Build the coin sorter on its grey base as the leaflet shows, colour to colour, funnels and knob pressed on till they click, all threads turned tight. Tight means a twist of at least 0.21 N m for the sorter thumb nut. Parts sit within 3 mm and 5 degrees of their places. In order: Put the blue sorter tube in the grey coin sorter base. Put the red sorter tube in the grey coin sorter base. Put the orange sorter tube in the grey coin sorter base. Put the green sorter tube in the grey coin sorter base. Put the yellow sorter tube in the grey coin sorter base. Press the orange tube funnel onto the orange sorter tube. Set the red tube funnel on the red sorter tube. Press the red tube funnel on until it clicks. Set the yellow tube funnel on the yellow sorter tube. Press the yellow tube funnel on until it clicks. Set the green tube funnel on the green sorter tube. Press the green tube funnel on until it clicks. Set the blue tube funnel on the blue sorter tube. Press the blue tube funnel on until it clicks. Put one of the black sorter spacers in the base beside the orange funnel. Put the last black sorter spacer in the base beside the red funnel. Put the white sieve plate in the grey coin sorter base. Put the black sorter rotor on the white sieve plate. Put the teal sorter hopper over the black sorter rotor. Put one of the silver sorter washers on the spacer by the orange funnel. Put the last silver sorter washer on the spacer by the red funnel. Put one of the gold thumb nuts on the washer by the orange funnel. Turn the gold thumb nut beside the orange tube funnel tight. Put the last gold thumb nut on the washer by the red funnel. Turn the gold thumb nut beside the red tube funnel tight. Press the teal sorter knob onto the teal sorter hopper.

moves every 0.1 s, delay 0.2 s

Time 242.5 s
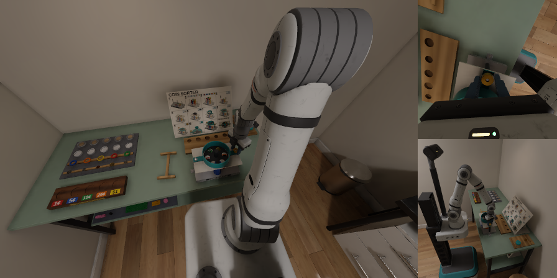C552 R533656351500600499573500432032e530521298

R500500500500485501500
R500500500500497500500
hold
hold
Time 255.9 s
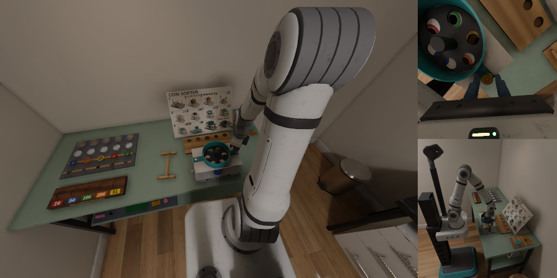C552 R533655351500600499544500590035e530521297

R507492526500486500500
R509501531500483500500
R510507533500481500500
R510509532500481500500
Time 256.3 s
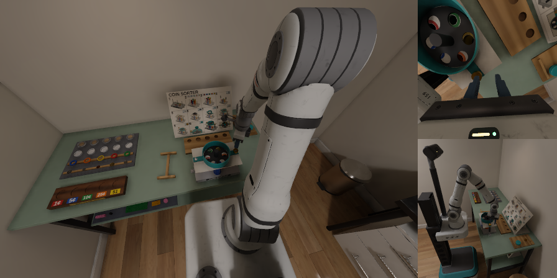C552 R536650360500600499528501596035e531521298

R509510532500481500500
R509511532501481500500
R509511532501482500500
R510510532500482500500
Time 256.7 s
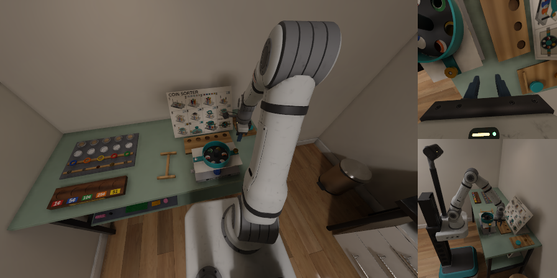C552 R540655375500600499496501600035e534528313

R510510532500481500500
R509511532501481500500
R509510531501481500500
R509510531500482500500
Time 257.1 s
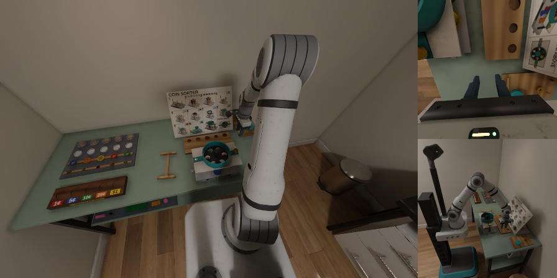C552 R544660389500600499469501595035e536535324

R509510532500482500500
R509511532501481500500
R510510532501481499500
R510510532500482499500
